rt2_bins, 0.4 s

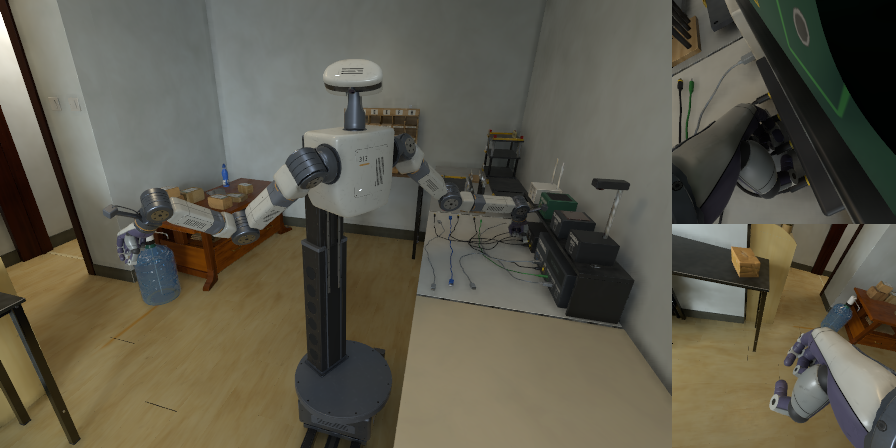R -191 -693 242, 5 -33 -94, -99 -13 0, 11, tips 17 28 106, 17 66 108, 7 43 74, -10 40 66, -21 39 59. L 407 794 18, 33 -3 -94, 46 -87 19, 10, tips 18 -30 106, 18 -65 107, 7 -44 72, -10 -41 63, -22 -39 58. Base. Camera 846 -832 719, -67 63 -39, 68 73 -1

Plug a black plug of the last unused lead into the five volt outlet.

0 128 128 128 128 128 128 224 128 128 128 128 128 128 128 128 128 128 128 128 128 128 128 127 127 132 128 128 128 227 128 128 128 128 128 128 128 128 129 128 129 129 128 128 129 128 128 128
